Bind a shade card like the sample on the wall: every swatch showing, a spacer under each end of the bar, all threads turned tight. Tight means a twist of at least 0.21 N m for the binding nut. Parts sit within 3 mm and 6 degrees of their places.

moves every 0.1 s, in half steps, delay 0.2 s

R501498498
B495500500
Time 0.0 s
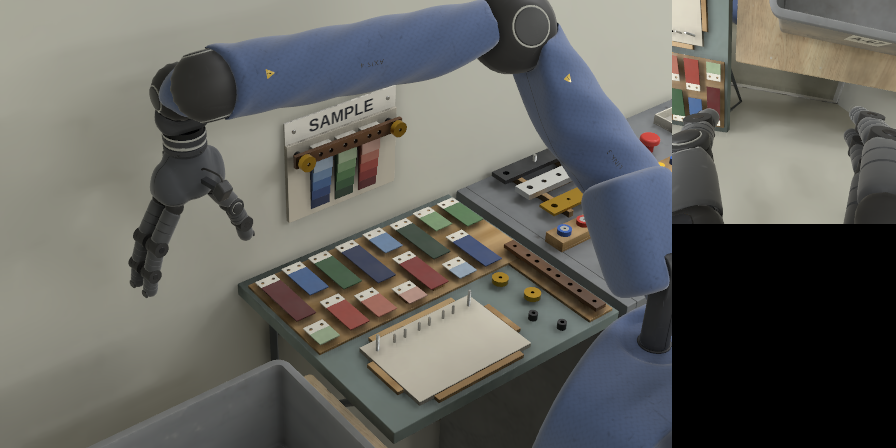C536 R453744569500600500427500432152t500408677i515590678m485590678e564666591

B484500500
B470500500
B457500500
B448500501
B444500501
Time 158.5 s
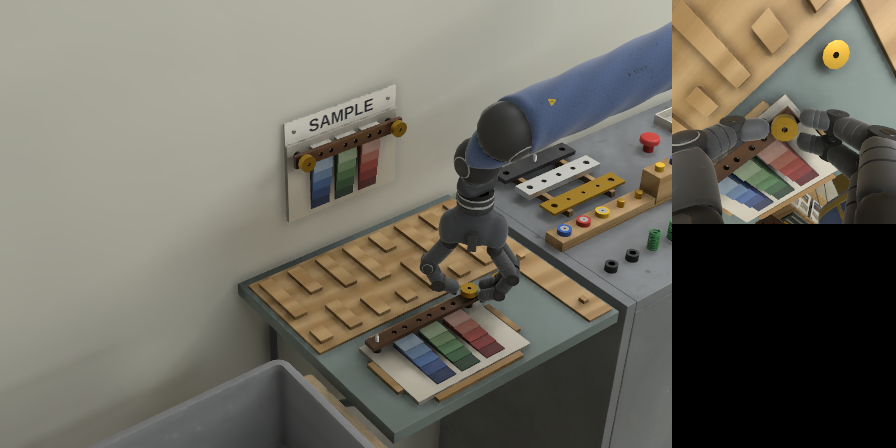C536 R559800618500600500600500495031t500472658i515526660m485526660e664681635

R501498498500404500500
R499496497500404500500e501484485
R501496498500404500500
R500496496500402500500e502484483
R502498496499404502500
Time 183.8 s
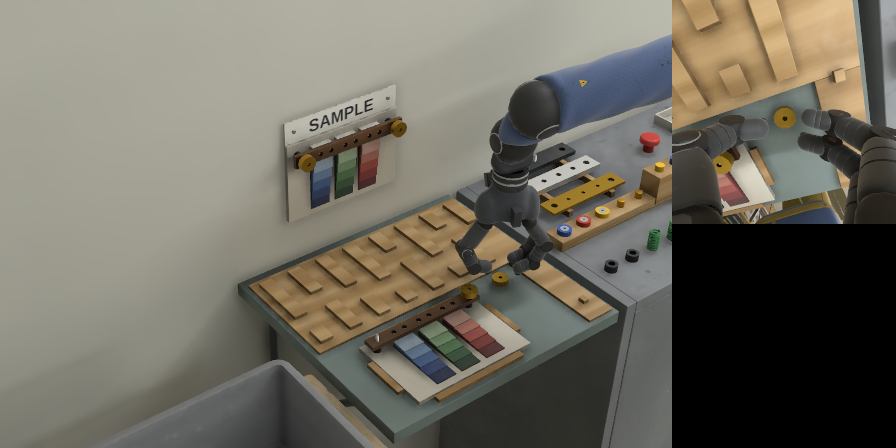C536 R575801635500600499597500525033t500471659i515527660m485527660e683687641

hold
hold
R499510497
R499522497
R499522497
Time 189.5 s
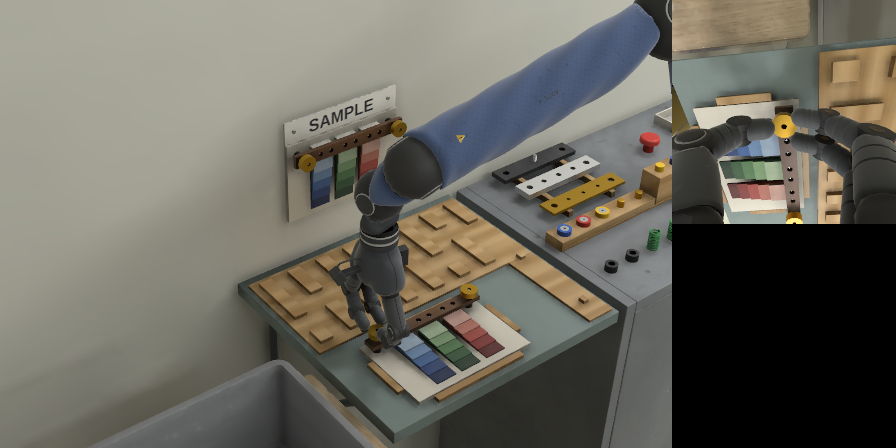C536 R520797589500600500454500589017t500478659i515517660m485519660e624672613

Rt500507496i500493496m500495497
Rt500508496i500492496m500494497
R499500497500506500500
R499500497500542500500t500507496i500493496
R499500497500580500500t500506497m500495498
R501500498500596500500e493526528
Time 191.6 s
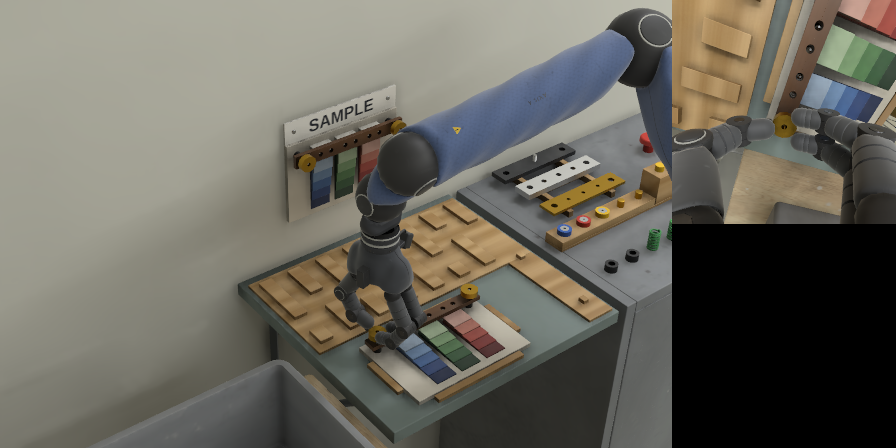C536 R520798589500600500572500431017t500478658i515517660m485519660e620693632

R499500497498592499500
R500500496500592500500e495512506
R500500496500590500500e502490492
R500500496500588500500e500494496
R499500497500590500500
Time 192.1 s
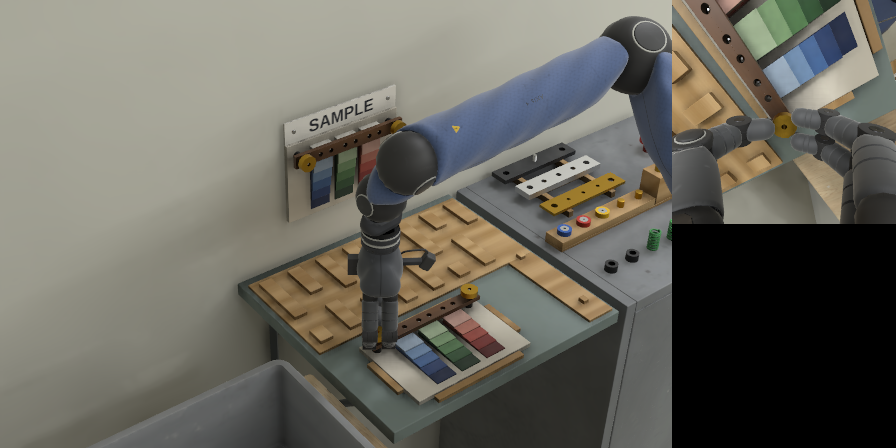C536 R520798589500600500492500400017t500478658i515517660m485519660e619697635

R499502497500592500500e496510507
R499500497500590500500e503490495
R499500497500586500500e503498499
R499500497500586500500
R499500497500586500500e497522514
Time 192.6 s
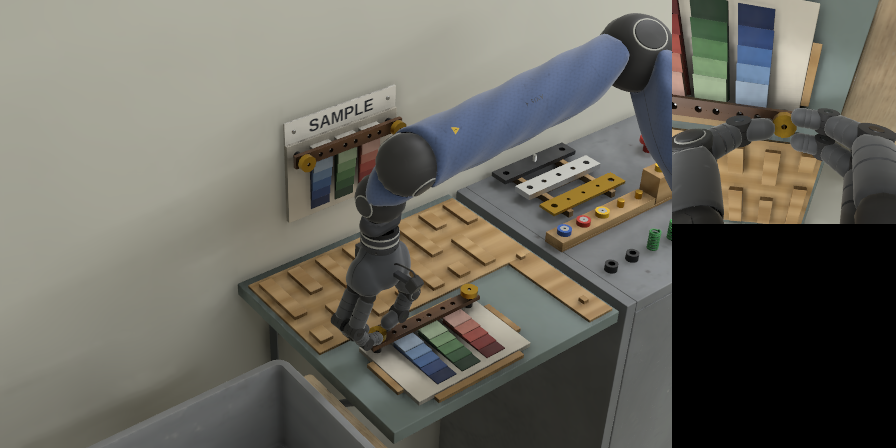C536 R520798589500600501419500441017t500478658i515517660m485519660e619696634

R499502497500586500500t500504498i500495497m500497499e503496499
R499502497500590500500t500502499i500498499m500499499e504490496
R499500497500592500500t500499500i500501500m500501500
R501500498t500498500i500502500m500502500
R503502499500474500500t500496500i500504500m500503500e504496500
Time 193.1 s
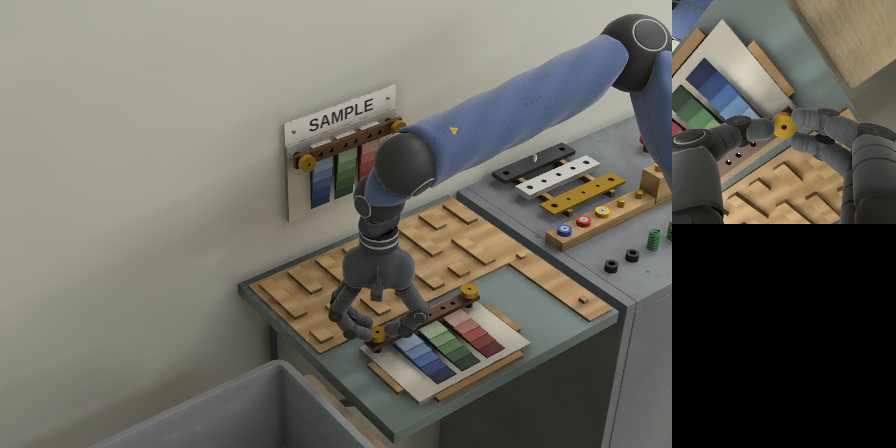C536 R520798588501600500402500521017t500478658i515517660m485519660e618696634

R501498498500420500500t500495500i500505500m500505500
R501496498499404502500t500495500i500508500m500505500e508480488
R501498498499402502500t500498500i500506500m500504500
R501498498500402500500e507480486
R499500497500402500500
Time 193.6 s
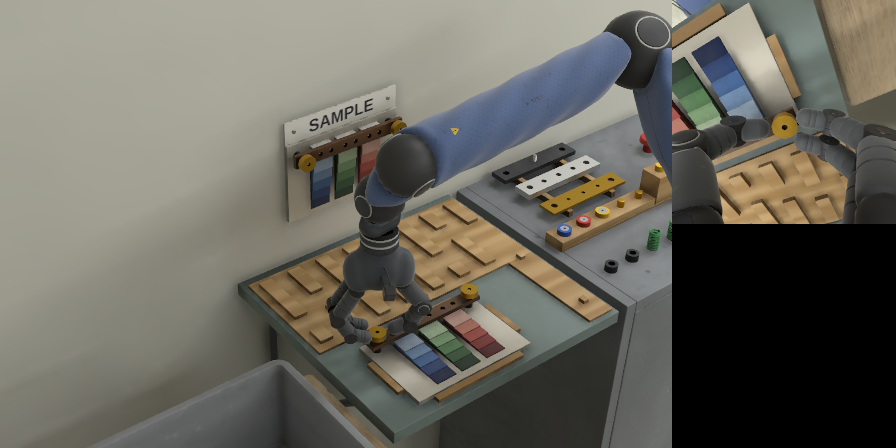C536 R520799589500600500402500478029t500472658i515524660m485524660e619694633

R499498497500404500500e504478484
R499498497502404501500
R499498497502404501500e504478482
R498498499500404500500
R498498499500404500500e504478482
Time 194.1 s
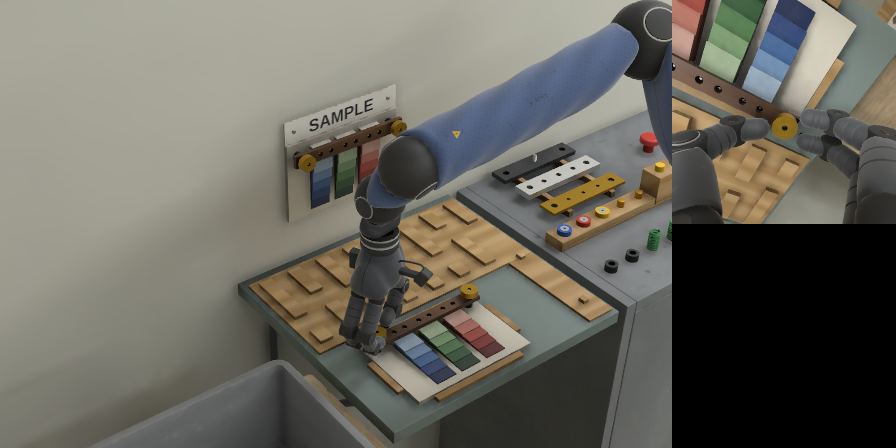C536 R520799589500600500468500405031t500472658i515526660m485526660e621686627

R499498497500404500500
R500498496500404500500e504478479
R499500497500404500500
R499498497500404500500e504476478
R499498497500404500500
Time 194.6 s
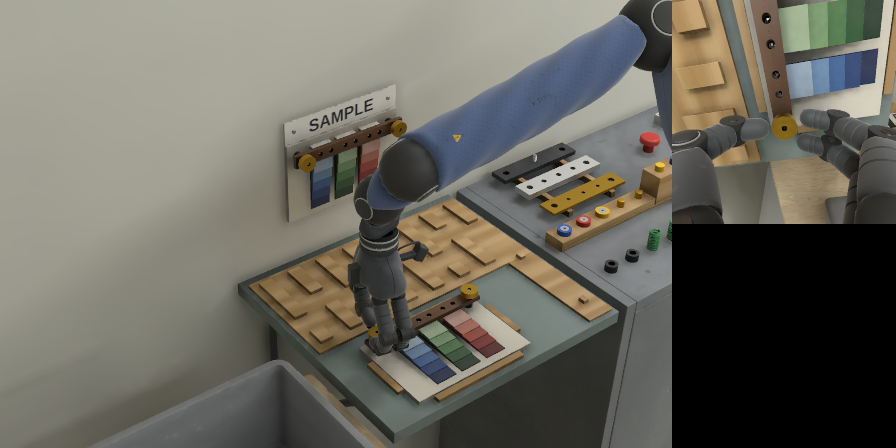C536 R520799589500600500549500413031t500472658i515526660m485526660e622681622

R499498497499404502500e505476476
R500498496499404502500
R500498496500402500500
R500500496500400500500e499478470
R499498497500400500500
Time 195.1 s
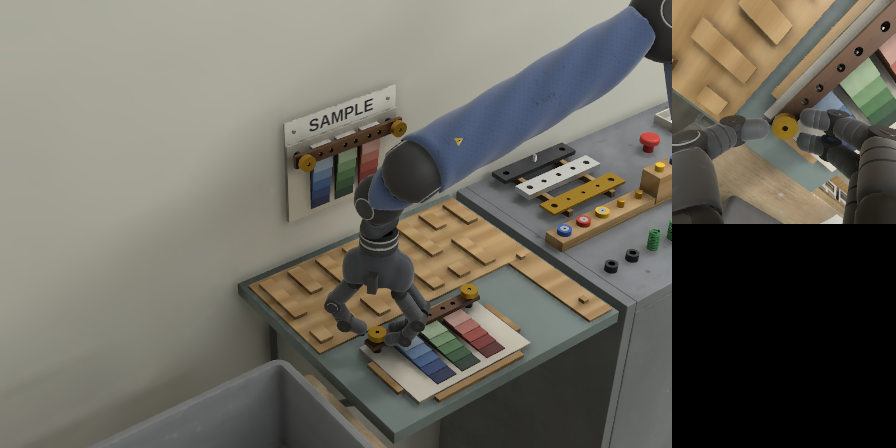C536 R520799589500600500599500486031t500472658i515526660m485526660e623674614

R501498498499400502500
R502498496499400502500e503476468
R502498496500400500500
R500496496502398501500
R499498497499400502500
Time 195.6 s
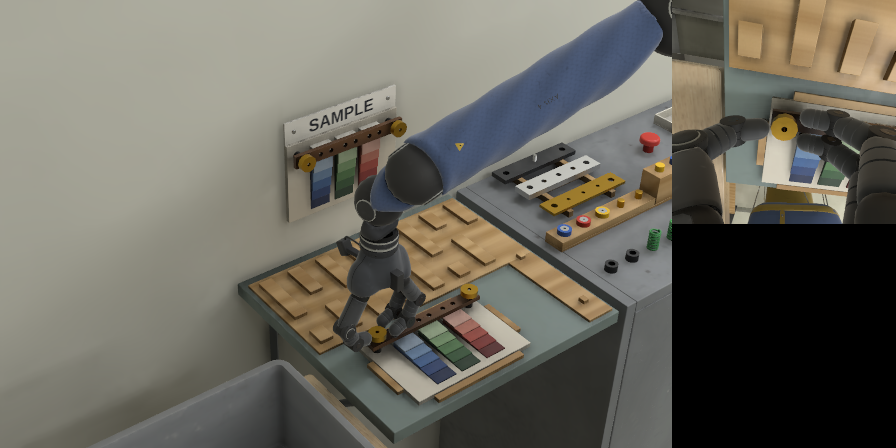C536 R520800589500600500568500574031t500472658i515526660m485526660e624667605

R501498498500400500500e496480462
R501500498500400500500t500506500i500495500m500495500
R500498496500398500500e495480457
R501498498500402500500i500495500
R501498498500434500500t500498500i500495500m500495500
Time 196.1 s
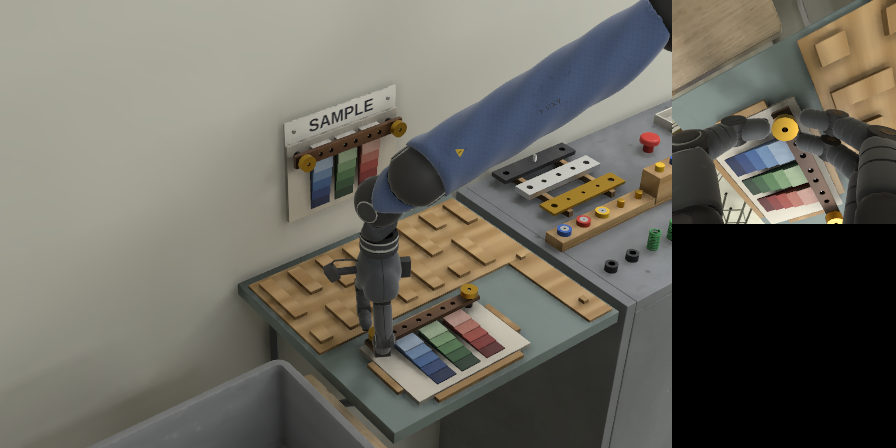C536 R520800588500600500478500598027t500475658i515524660m485524660e623660594

Ri500495500m500496500
R500498500499496502500t500499500i500500499m500501500
Rt500503499i500500499m500500499
R500498496500504500500t500503499
R500498496500536500500t500504499i500499500m500498500e498522544
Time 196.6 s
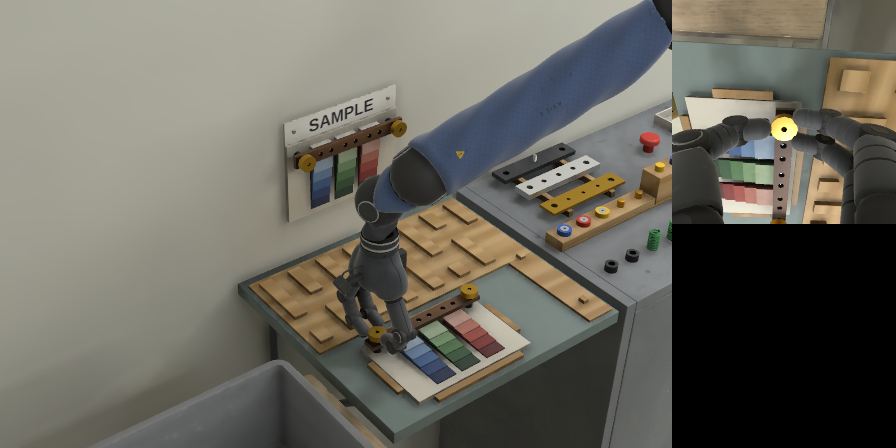C536 R520800589500600499442500581022t500475658i515519660m485520660e623657588

R499498497500578500500i500498500m500498500
R500500500500598500500m500497499
R499500497501598498500t500503499i500497499m500497499
R499500497501598498500t500504499
R499500497500600500500t500505498i500497498
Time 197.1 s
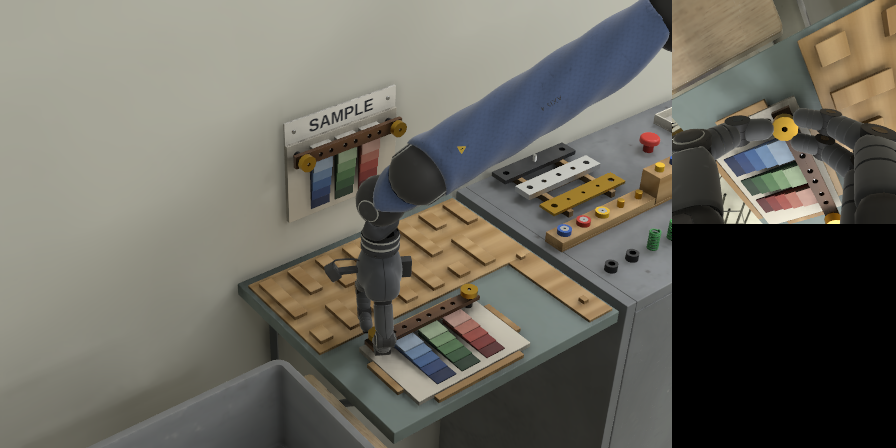C536 R520800588500600499496501600019t500477658i515519660m485519659e624662598

R499500497500598500500i500496498m500496498
R500500500501598498500e493528532
R499500497501598498500t500505498i500495498
R499498497500598500500i500496499m500496499
R501498498500598500500e495528533
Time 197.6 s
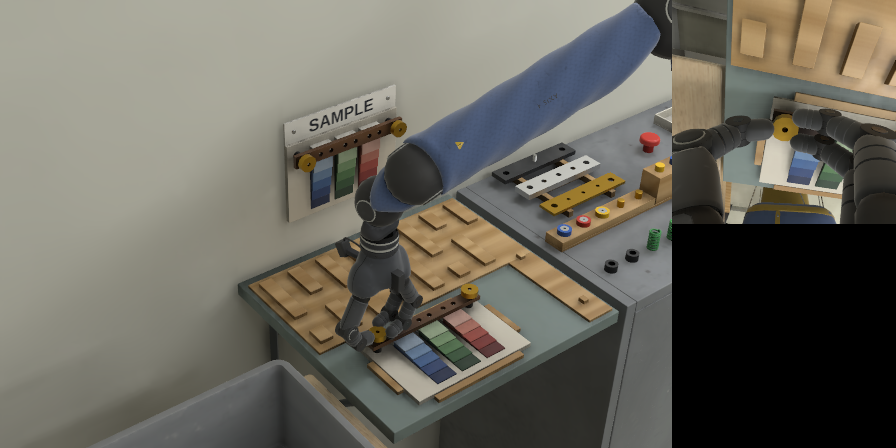C536 R520800589500600500578500562018t500478658i515518659m485518659e624670609

R501498498501598498500
R499500497501598498500
R499500497501598498500e493528528
R499500497500598500500
R499500497500598500500
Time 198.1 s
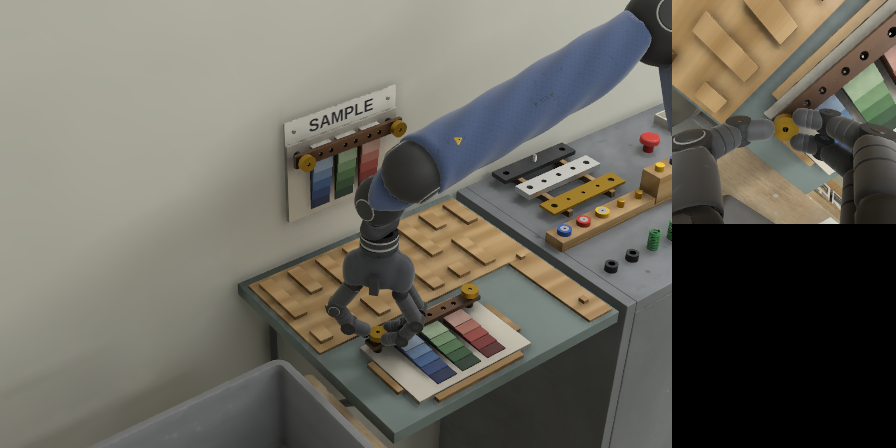C536 R520800589500600500593500464017t500478658i515518659m485518660e623679619

R499500497501594498500e491526522
R499500497501588498500
R500500496501586498500e494512508
R502500496500590500500e496510507
R500498496502596501500
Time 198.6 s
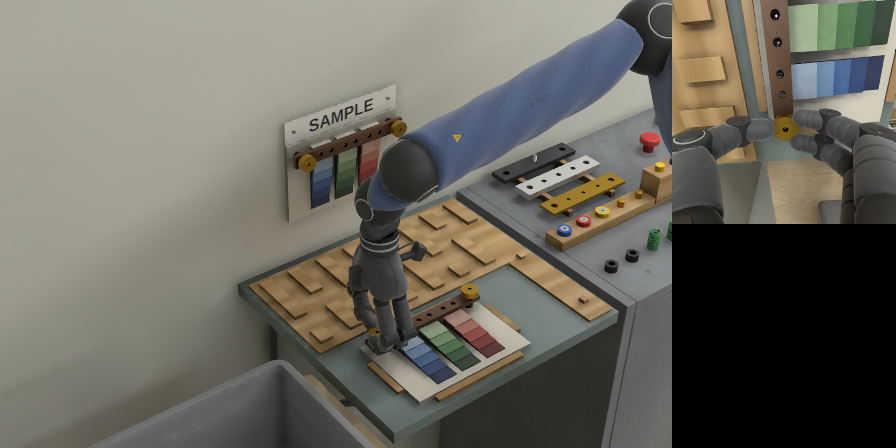C536 R520800589500600500532500405017t500478657i515518659m485518659e622684625

R499500497500596500500e491528522
R499500497500594500500
R499498497500594500500e493526519
R501500498501596498500
R500500496501594498500e491526518
